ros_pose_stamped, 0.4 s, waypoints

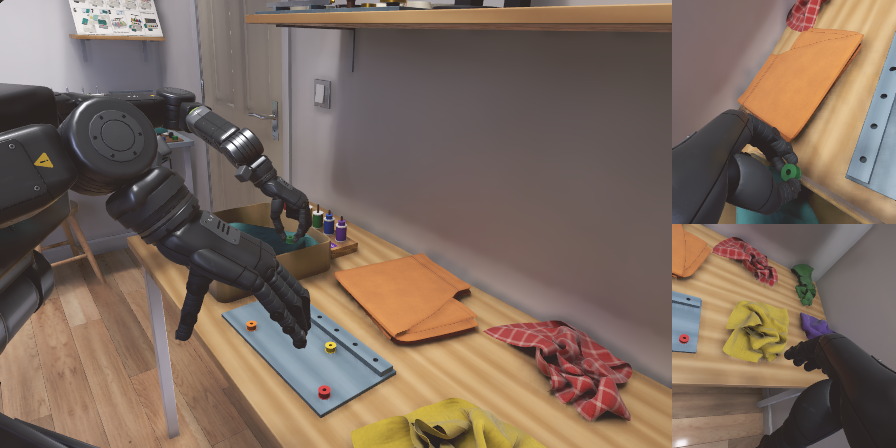R 421 -327 270, 0 0 -100, 100 0 0, 96, tips 15 -12 123, 21 106 124, 4 106 125, -13 107 122, -28 104 102. L 496 222 131, 0 0 -100, -99 13 0, 13, tips 15 -32 124, 24 -59 126, 6 -60 126, -10 -41 60, -21 -40 54. Base. Camera 456 -741 559, 14 91 -38, 99 -14 3
right_pose: {position: {x: 0.4210, y: -0.3269, z: 0.2704}, orientation: {x: -0.707, y: -0.707, z: 0.000, w: 0.001}}
right_gripper: {position: 0.0960}
right_thumb: {thumb_x: 0.0149, thumb_y: -0.0120, thumb_z: 0.1231}
right_index: {index_x: 0.0211, index_y: 0.1056, index_z: 0.1242}
right_middle: {middle_x: 0.0039, middle_y: 0.1063, middle_z: 0.1253}
right_ring: {ring_x: -0.0125, ring_y: 0.1067, ring_z: 0.1216}
right_little: {little_x: -0.0282, little_y: 0.1044, little_z: 0.1022}
left_pose: {position: {x: 0.4960, y: 0.2218, z: 0.1308}, orientation: {x: 0.660, y: -0.752, z: -0.002, w: 0.001}}
left_gripper: {position: 0.0125}
left_thumb: {thumb_x: 0.0150, thumb_y: -0.0320, thumb_z: 0.1245}
left_index: {index_x: 0.0239, index_y: -0.0591, index_z: 0.1259}
left_middle: {middle_x: 0.0062, middle_y: -0.0599, middle_z: 0.1255}
left_ring: {ring_x: -0.0102, ring_y: -0.0409, ring_z: 0.0596}
left_little: {little_x: -0.0212, little_y: -0.0401, little_z: 0.0538}
base: {forward: 0.0000, left: 0.0000, turn_left: 0.000}

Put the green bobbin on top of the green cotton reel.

right_pose: {position: {x: 0.4208, y: -0.3264, z: 0.2707}, orientation: {x: -0.707, y: -0.707, z: 0.001, w: 0.001}}
left_pose: {position: {x: 0.5429, y: 0.3616, z: 0.1541}, orientation: {x: 0.652, y: -0.758, z: -0.001, w: 0.001}}
left_gripper: {position: 0.0000}
left_thumb: {thumb_x: 0.0157, thumb_y: -0.0385, thumb_z: 0.1227}
left_index: {index_x: 0.0230, index_y: -0.0550, index_z: 0.1247}
left_middle: {middle_x: 0.0061, middle_y: -0.0568, middle_z: 0.1243}
left_ring: {ring_x: -0.0104, ring_y: -0.0412, ring_z: 0.0593}
left_little: {little_x: -0.0206, little_y: -0.0400, little_z: 0.0538}
base: {forward: -0.0001, left: 0.0000, turn_left: 0.000}
